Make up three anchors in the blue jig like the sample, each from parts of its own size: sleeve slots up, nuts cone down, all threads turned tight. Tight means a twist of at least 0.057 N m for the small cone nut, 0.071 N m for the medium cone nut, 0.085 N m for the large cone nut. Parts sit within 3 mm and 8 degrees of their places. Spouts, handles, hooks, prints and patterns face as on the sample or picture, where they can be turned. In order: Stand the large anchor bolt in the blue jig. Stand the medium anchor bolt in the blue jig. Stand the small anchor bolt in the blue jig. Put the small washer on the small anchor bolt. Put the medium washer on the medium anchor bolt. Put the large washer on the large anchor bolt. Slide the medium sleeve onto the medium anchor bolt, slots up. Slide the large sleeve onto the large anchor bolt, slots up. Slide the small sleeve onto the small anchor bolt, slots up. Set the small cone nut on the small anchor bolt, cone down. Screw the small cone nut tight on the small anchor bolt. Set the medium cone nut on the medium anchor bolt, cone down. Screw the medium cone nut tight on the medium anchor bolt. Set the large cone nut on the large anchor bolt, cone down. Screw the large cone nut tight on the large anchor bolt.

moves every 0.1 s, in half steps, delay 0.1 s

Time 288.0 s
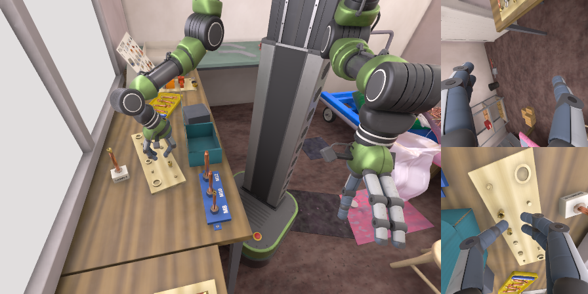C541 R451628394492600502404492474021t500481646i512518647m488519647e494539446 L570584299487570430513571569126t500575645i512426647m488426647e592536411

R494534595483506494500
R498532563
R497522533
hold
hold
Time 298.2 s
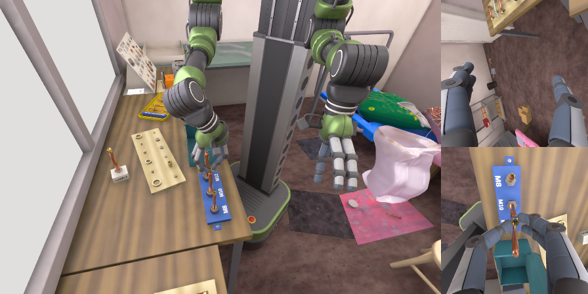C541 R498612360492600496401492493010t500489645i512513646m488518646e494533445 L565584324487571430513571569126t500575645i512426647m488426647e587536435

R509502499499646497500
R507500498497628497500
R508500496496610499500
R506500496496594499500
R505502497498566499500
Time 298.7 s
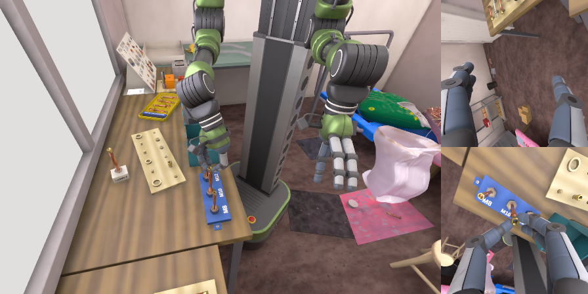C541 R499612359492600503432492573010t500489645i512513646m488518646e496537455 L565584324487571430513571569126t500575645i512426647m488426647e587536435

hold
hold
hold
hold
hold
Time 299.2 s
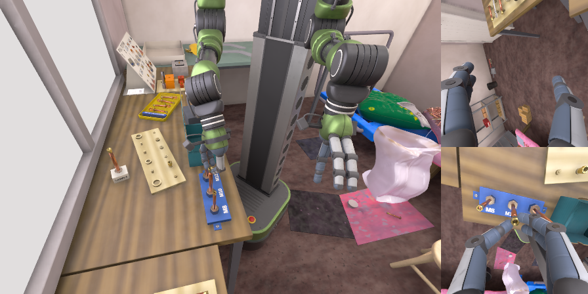C541 R500612358493600504450493586010t500489645i512513646m488518646e497537456 L565584324487570430513571569126t500575645i512426647m488426647e587536435

R500500506t500499500i500497499
R500500506500492500500i500499500
R499502508500466500500i500501500m500501500
R499502510500434500500t500499500i500503500m500503500
R497502509500396500500t500498500i500503500
R495500509500368500500m500499500
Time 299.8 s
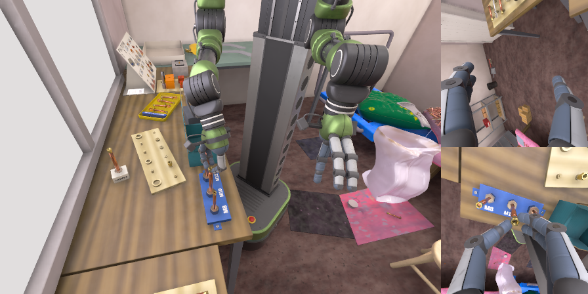C541 R500612359492600503434493575013t500487645i512515646m488520646e496537455 L565584324487571430513571569126t500575645i512426647m488426647e587536435

R496498507500350500500m500497500
R494496504499342497500m500496500
R495496503499338497500
R493496502501338496500t500496500
R493496502503338499500i500501500
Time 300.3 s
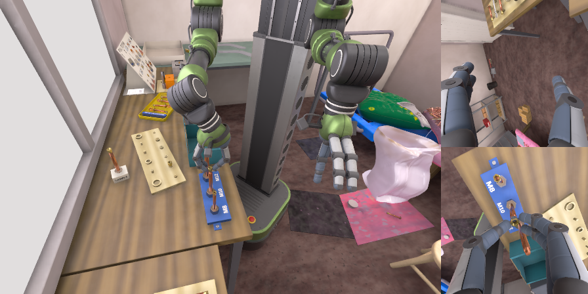C541 R498613360492600494401491486014t500486645i512516646m488517646e494532442 L565584324487571430513571569126t500575645i512426647m488426647e587536435

R494496500503338499500
R494496498503338499500m500501500
R494496498503338499500
R497496497503338499500
R497496497504338501500
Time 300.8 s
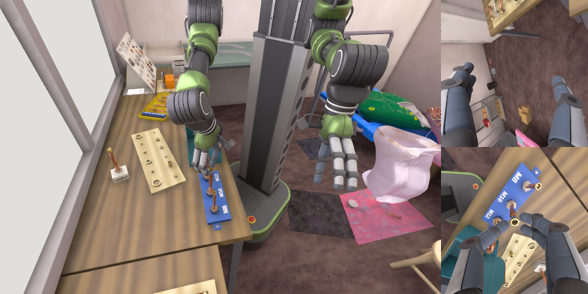C541 R497612359501600491466491407018t500482645i512517646m488517646e495524428 L565584324487571430513571569126t500575645i512426647m488426647e587536435

R501498496504336501500
R501498496504336501500
R504498495502336501500
R504498495502338501500
R503498497501338503500
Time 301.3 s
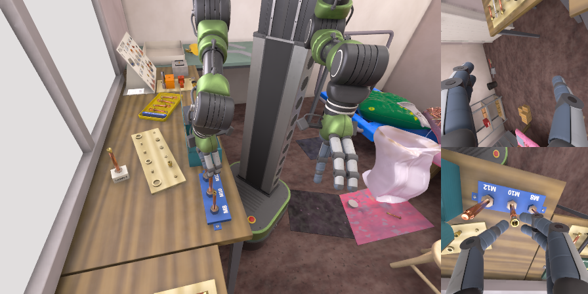C541 R497612358509600497566492425019t500482645i512517646m488518646e501524427 L565584324487571430513571569126t500575645i512426647m488426647e587536435

R504498499501338503500
R506498500499338502500
R508498503499338502500
R507498504499338502500
R507496504497340503500
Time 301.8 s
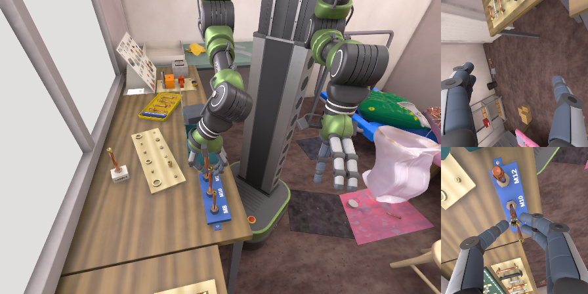C541 R499613357507600506597492523019t500482645i512517646m488518646e502532441 L565584324487571430513571569126t500575645i512426647m488426647e587536435

R506496506497354503500
R504496506497376503500
R501498503497416501500
R499498502497452501500
hold
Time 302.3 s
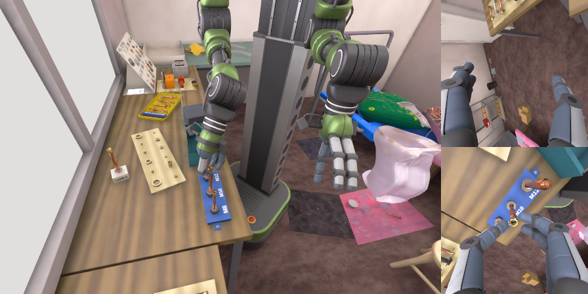C541 R500612358499600509548493588019t500482645i512517646m488518646e500536452 L565584324487570430513571569126t500575645i512426647m488426647e587536435

hold
hold
hold
Rt500504501i500497501
Ri500496499
Rt500504500i500495499
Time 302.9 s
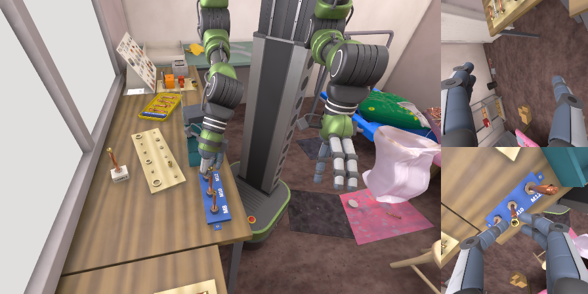C541 R499612357499600508543493590017t500483646i512516646m488518646e500536453 L565584324487570430513571569126t500575645i512426647m488426647e587536435

Rt500504499i500494498
hold
Ri500495499
Rt500503499
Rt500505499
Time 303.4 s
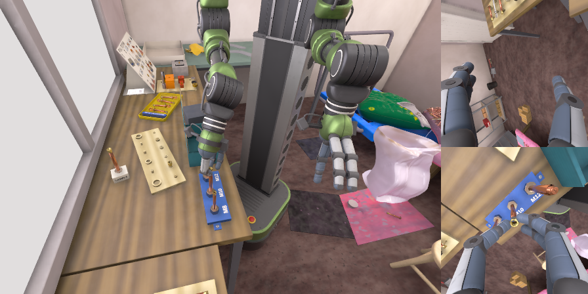C541 R499612357499600508543493590012t500486646i512511645m488518646e500536453 L565584324487571430513571569126t500575645i512426647m488426647e587536435

hold
hold
Rt500505499
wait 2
R500498500501530498500
R499498497501564498500
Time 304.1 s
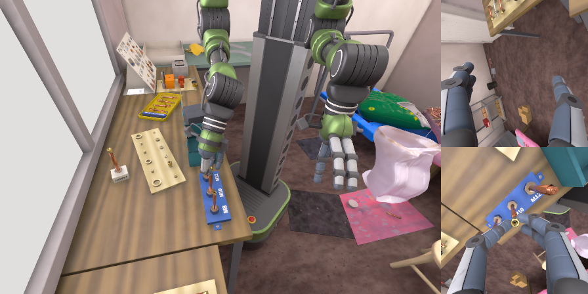C541 R499612357499600508543493590010t500488646i512512646m488518646e500536453 L565584324487571430513571569126t500575645i512426647m488426647e587536435

R497498497501606498500
R492498497500636500500
R490498499500654500500
R489498501499662502500
R489498503501664503500
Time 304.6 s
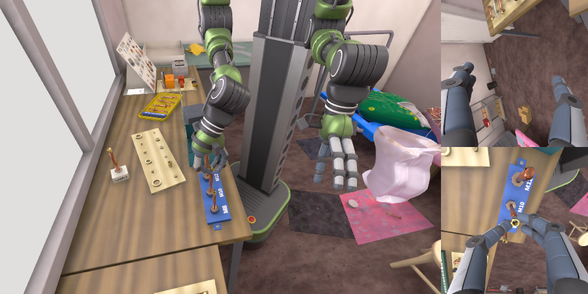C541 R499612357507600507593491536010t500488646i512513646m488518646e502531441 L565584324487571430513571569126t500575645i512426647m488426647e587536435

R490498505501666503500
R489498507503666503500
R491496509503666503500
R492496512504666501500
R495498515504666501500
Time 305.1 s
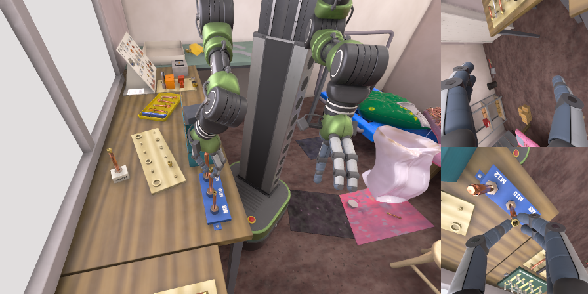C541 R497612357509600497575492434010t500488646i512513646m488518646e500523427 L565584324487571430513571569126t500575645i512426647m488426647e587536435

R497498514502666501500
R499498515503666499500
R502498513503666499500
R504498514503666499500
R507498511503666499500
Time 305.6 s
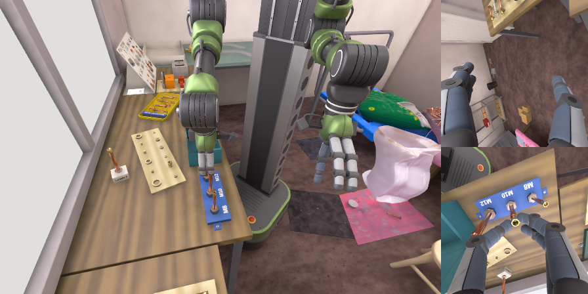C541 R497612359502600491475492404010t500488646i512513646m488518646e495525428 L565584324487571430513571569126t500575645i512426647m488426647e587536435

R509498509503666499500
R510498508501666496500
R512498508501666496500
R511498506501666496500
R510498501501666498500
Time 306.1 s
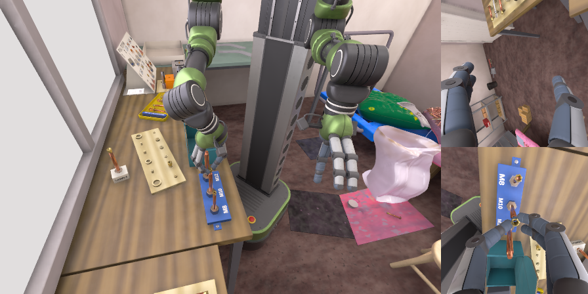C541 R498612360493600494403492478010t500489646i512513646m488518646e494532443 L565584324487571430513571569126t500575645i512426647m488426647e587536435

R511498499499662497500
R509498497499656497500
R508498496497636497500
R506498496496612499500
R506498496496574499500
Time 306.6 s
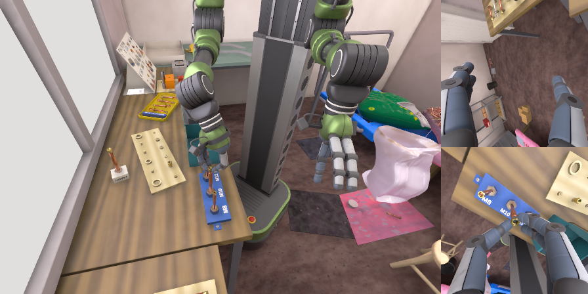C541 R499612359492600503431492572010t500488646i512513646m488518646e496537455 L565584324487570430513571569126t500575645i512426647m488426647e587536435

hold
hold
hold
hold
hold
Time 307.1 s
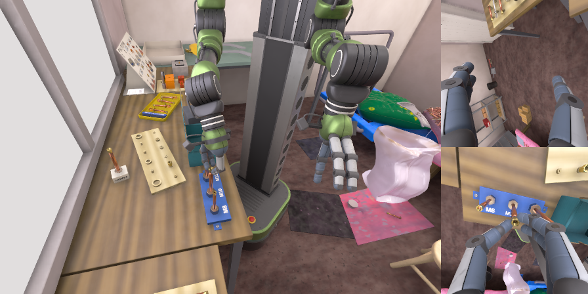C541 R500612358494600504450494586010t500488646i512513646m488518646e497537456 L565584324487571430513571569126t500575645i512426647m488426647e587536435

R501498504499498502500t500499500i500496499
R498498506501492503500t500499500i500499500
R497498508501466503500i500501500m500501500
R497498508502434501500t500499500i500503500m500503500
R497498509500396500500t500498500i500504500m500504500
R495498509500368500500t500497500i500504500m500503500
